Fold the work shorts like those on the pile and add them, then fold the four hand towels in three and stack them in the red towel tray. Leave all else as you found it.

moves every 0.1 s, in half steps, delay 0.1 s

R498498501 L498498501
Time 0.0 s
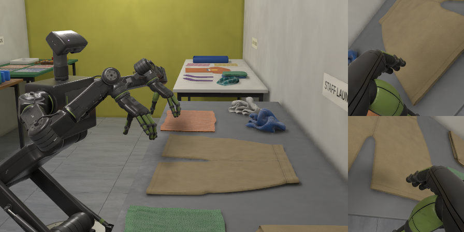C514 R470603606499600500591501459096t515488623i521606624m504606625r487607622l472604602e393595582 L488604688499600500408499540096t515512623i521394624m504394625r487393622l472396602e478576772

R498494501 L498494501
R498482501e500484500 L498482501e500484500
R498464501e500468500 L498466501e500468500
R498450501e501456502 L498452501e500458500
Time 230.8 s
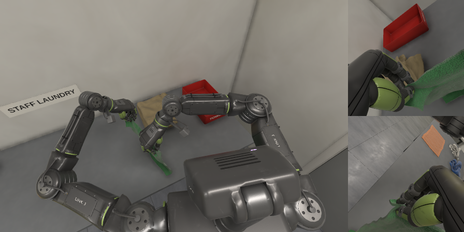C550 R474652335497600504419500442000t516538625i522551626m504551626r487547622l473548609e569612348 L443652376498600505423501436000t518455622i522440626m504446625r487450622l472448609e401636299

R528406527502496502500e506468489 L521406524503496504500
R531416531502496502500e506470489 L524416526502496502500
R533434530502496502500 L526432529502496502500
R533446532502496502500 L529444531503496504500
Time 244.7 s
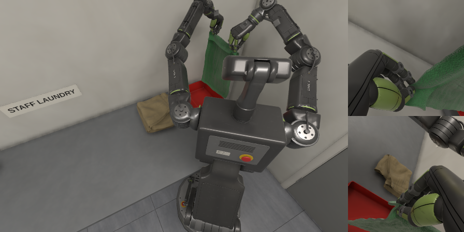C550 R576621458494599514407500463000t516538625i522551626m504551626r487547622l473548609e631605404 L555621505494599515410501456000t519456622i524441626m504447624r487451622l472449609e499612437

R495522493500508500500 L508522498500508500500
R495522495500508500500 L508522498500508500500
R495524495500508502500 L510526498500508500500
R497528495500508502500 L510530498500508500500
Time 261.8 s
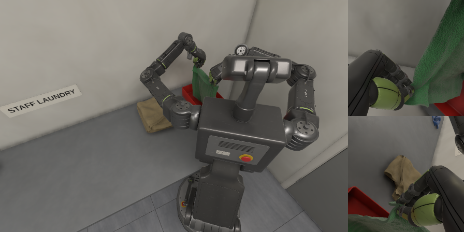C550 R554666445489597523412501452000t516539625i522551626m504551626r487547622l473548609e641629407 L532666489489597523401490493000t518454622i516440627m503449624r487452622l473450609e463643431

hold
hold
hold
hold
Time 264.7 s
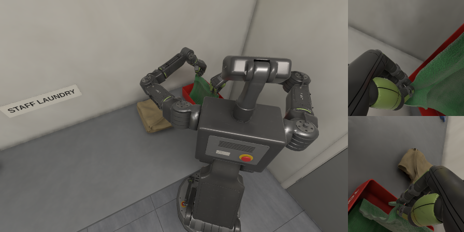C550 R559687447492598516411500455000t516539625i522551626m504551626r487547622l473548609e641639407 L537687492493599515407499463000t518454622i517440627m503449624r487452622l473450609e462651429

R518520507 L520520506500496498500
R515520503500500498500 L515518505
R513518502 L513516504500496500500
R513516502e500506500 L511514502
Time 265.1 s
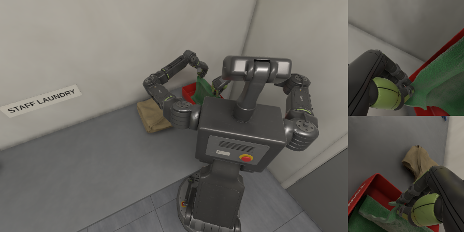C550 R563693449493599515411500454000t516539625i522551626m504551626r487547622l473548609e642643407 L541693494493599514408499460000t518454622i517440627m503449624r487452622l473450609e465654431

R508508500e496500503 L506508501
R504500499500500500500
hold
hold
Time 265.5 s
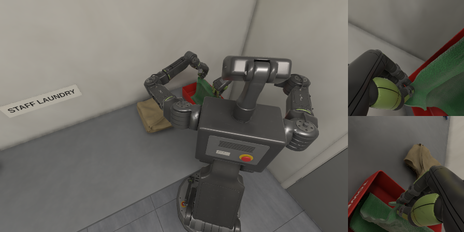C550 R564694450493599515411501454000t516539625i522551626m504551626r487547622l473548609e643643407 L542694495493599514408499460000t518454622i517440627m503449624r487452622l473450609e466655431

hold
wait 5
R496492493500502500500 L499490494
R492488491498504500500 L494482491
R490486490 L492478489500502498500
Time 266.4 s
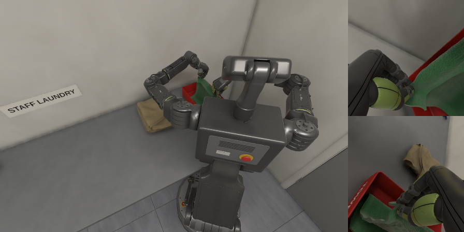C550 R563693449493599514410500456000t516539625i522551626m504551626r487547622l473548609e642642407 L541693494493599514408499460000t518454622i517440627m503449624r487452622l473450609e465654430

R487484488500504500500 L492478489
R487484488500506500500 L490478492500502500500
R487484488500506500500 L490478490502504500500
R485484489500506502500 L490476490
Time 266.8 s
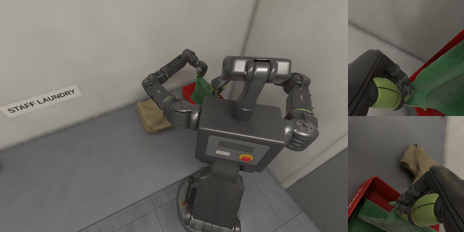C550 R560690447494599514409500459000t515539625i522551626m504551626r487547622l473548609e642640407 L539688493494599515408500462000t518454622i517440627m503449624r487452622l473450609e463653429

R481484487500506502500 L487476488500502502500
R479484486500506500500 L487474488500504500500
R479484486500506500500 L485474489500504500500
R474482485498506500500 L481472487500504500500
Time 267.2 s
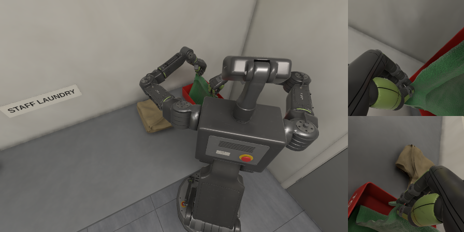C550 R556688445494599515407500463000t515539625i522551626m504551626r487547622l473548609e641639407 L536684491495599515407500464000t518454622i517440627m503449624r487452622l473450609e461652428

R472484483498508500500 L481472485500504500500
R465484480500508500500e485478505 L477472486500506500500
R461482479500506502500 L474470485500508500500
R461484479500506502500 L473470485500506500500
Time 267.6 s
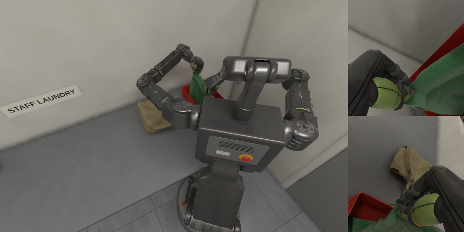C550 R547684442494599514405499468000t515539625i522551626m504551626r487547622l473548609e637634409 L531678488496599515405500469000t518454622i517440627m503449624r487452622l473450609e456649426

R466486482500506500500 L475476487500506502500
R485494489500504500500 L493488493
R508502498 L508498500
R528512507 L526510507
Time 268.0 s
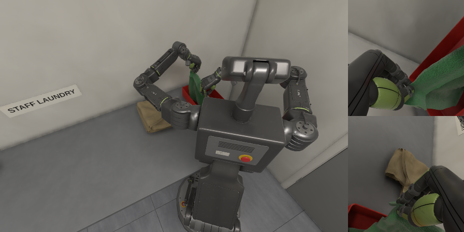C550 R543683440495599514404499471000t515539625i522551626m504551626r487547622l473548609e636633409 L528675487495599515404500471000t518454622i517440627m503449624r487452622l473450609e455648425

R539518511 L535518509500498500500e521504514
R539520511500498500500 L535520509e524504516
R535520509 L531518510e521508512
R528522507 L526520507e521510512
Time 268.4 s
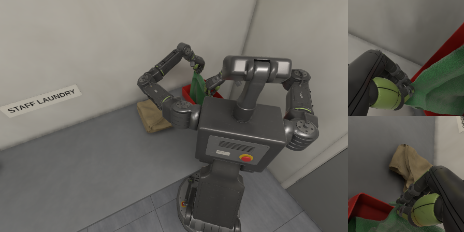C550 R551687443494599514404499470000t515539625i522551626m504551626r487547622l473548609e640636408 L535680490495599515404500470000t518454622i517440627m503449624r487452622l473450609e460649428

R528520507 L524520505500498500500
R526520507 L524518505
R526520507 L524518505
R524518505500498500500 L524518505
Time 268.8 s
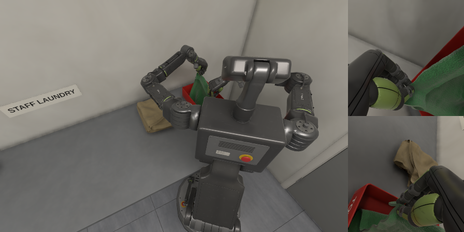C550 R557692445495599514404499470000t515539625i522551626m504551626r487547622l473548609e643640406 L540684492495599514405500470000t518454622i517440627m503449624r487452622l473450609e464651430

R521516504 L519518504
R517516503 L517518503
R517516503 L515516503
R515516503 L515514503502498500500
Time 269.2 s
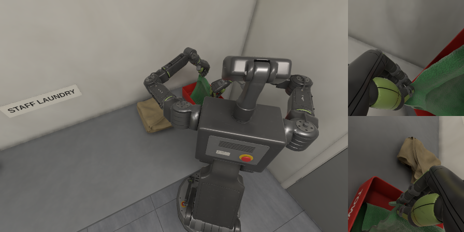C550 R560696446494599514405499470000t515539625i522551626m504551626r487547622l473548609e645643405 L543689493495599514405500470000t518454622i517440627m503449624r487452622l473450609e467653432

R515514501 L515514503
R515514501 L515514501
R513512502e500504500 L513512502
R508508498e500500500 L508506500
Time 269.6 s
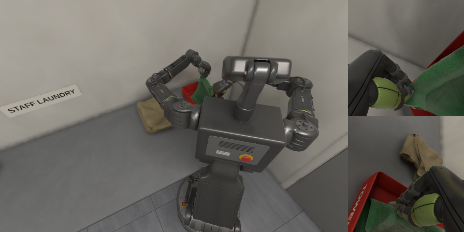C550 R563700447495599514405499469000t515539625i522551626m504551626r487547622l473548609e646645405 L546692494495599515405500469000t518454622i517440627m503449624r487452622l473450609e469655432

hold
hold
hold
hold
hold
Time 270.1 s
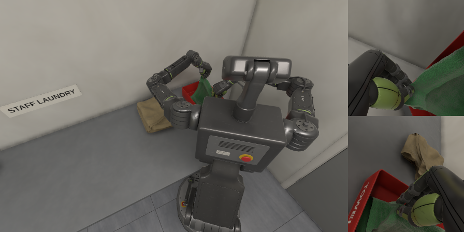C550 R563700447495599514405499469000t515539625i522551626m504551626r487547622l473548609e646645405 L547693494495599515405500469000t518454622i517440627m503449624r487452622l473450609e469655432

hold
R499494496 L499496496
R497490496502498500500 L497494496
R497490496 L495492495
R497490495 L495490495500498500500
R497488495 L493490495
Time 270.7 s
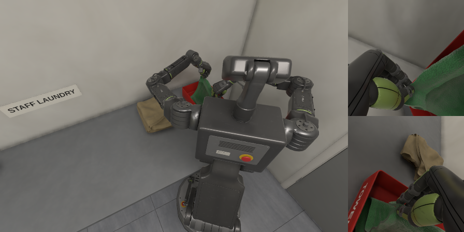C550 R563699447495599515405500469000t515539625i522551626m504551626r487547622l473548609e646644405 L546692494495599515405500469000t518454622i517440627m503449624r487452622l473450609e469655432

R497486495500498500500 L493490495
R495484495 L491488494500498500500
R493482495500498500500 L491486494
R493478493500498500500 L488484492500498500500
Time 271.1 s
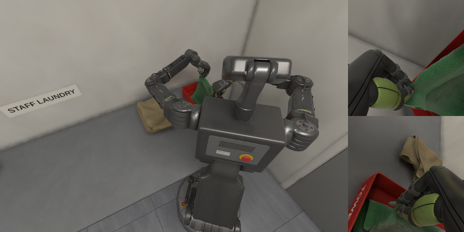C550 R561696447495599515405500468000t515539625i522551626m504551626r487547622l473548609e645642406 L543690493495599515405500467000t518454622i517440627m503449624r487452622l473450609e466654431

R493476493500498500500 L486482493500498500500
R491474494500498500500 L484480493500496500500
R490472492500496500500 L484478491
R488468492 L484476491500498502500
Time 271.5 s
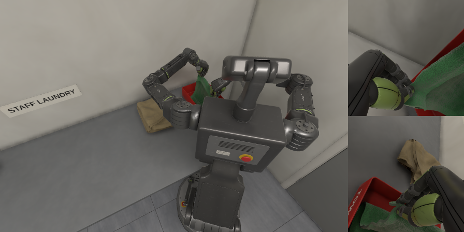C550 R559691446494599514406500466000t515539625i522551626m504551626r487547622l473548609e644640406 L540687492495599514406500465000t518454622i517440627m503449624r487452622l473450609e463652430

R488468490500496500500 L484476491500496502500
R488464490500496500500e489478504 L484474489e496496499
R488462490500496500500e489476504 L484470489500496500500e487484495
R488458490e489480504 L484466489
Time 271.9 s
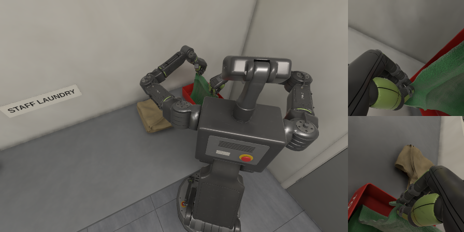C550 R556684445494599514407500463000t515539625i522551626m504551626r487547622l473548609e641635407 L536682491494599514407500464000t518454622i517440627m503449624r487452622l473450609e460650428

R488454490500498502500e489480504 L484462489500498500500
R490452490e492476502 L485462489
R490452490500498500500 L488462490500498500500
R487462488 L488466490
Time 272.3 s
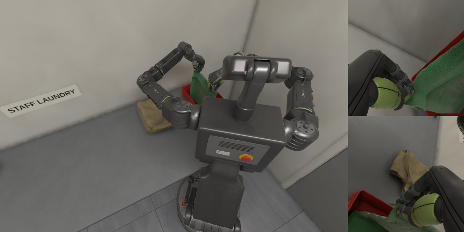C550 R553675443493599514408499462000t515539625i522551626m504551626r487547622l473548609e640630408 L532674489494599514408500462000t518454622i517440627m503449624r487452622l473450609e458646427

R488474490 L484476489
R485490489 L481492487
R481504487 L481506487
R481518487 L482518489
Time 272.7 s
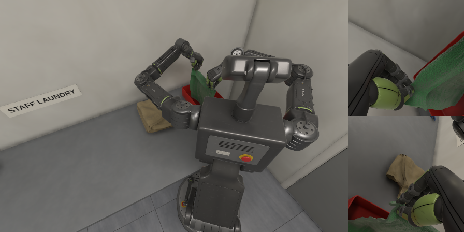C550 R550671441493599514408499461000t515539625i522551626m504551626r487547622l473548609e637629408 L529671487494599514408500461000t518454622i517440627m503449624r487452622l473450609e455645425

R481524487 L482522489
R483522487 L485522489
R487518488 L487516488
R490514492 L488514490
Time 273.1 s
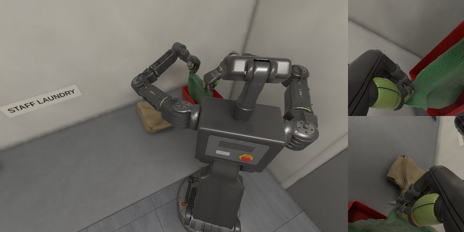C550 R545676439494599514408499461000t515539625i522551626m504551626r487547622l473548609e635631409 L525676485494599514408500462000t518454622i517440627m503449624r487452622l473450609e451647422

R490512492 L490512492
R492510491 L493510493
R495508493e494496501 L493508495
R495508493e494496501 L495506495
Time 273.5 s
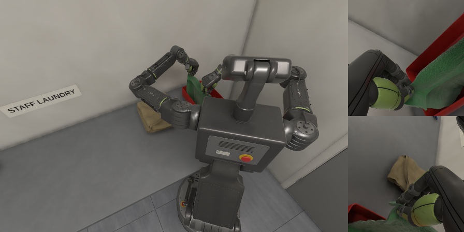C550 R543679438493599514408499461000t515539625i522551626m504551626r487547622l473548609e634632410 L522679484494599514408500461000t518454622i517440627m503449624r487452622l473450609e449648420

R495506493e491506504 L495506495
R497504495e493506504 L497504495
R499502496 L497502495
L499500496
